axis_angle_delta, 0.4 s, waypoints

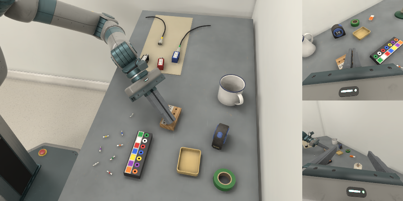R 582 -359 249, 72 67 -17, 67 -74 -9, 128. L 651 113 44, 66 -42 -62, -54 -84 0, 4. Camera 741 -435 774, -17 64 -75, 98 22 -4

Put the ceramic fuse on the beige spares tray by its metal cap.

right position: 0.0 0.0 0.0; rotation: -0.73 -0.62 -0.30 0.1
left position: 0.4 -0.7 2.0; gripper: 0.0
